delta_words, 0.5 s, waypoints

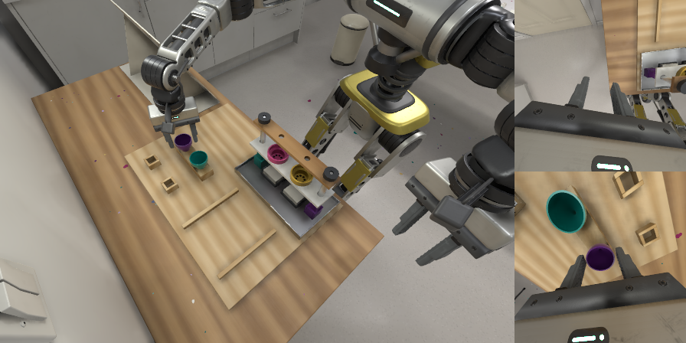R -192 526 458, 0 100 0, -94 0 -35, 55. L 243 356 118, -11 98 -17, -34 12 93, 40. Base. Camera 1398, 2 83 56, 100 -3 0

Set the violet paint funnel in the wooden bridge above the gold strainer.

R up 15 tipright 1 close 10 L right 0 B500500499
